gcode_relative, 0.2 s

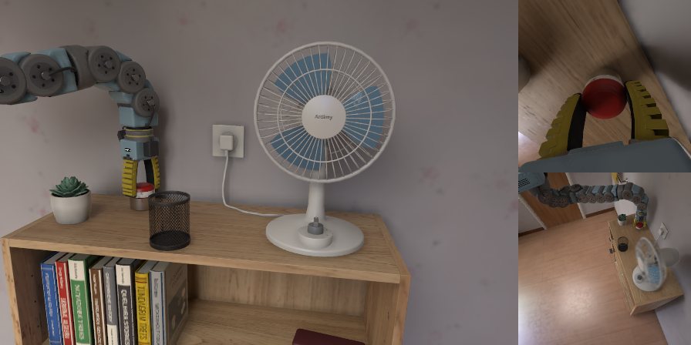R 703 -345 995, 0 0 -100, 85 -53 0, 58. Base. Camera -236 -569 1276, 97 -7 -24, -7 -100 3

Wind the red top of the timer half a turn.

G91 G1 X0.1 Y0.2 Z-4.5 A0.0 B0.0 C-0.5 S46.4
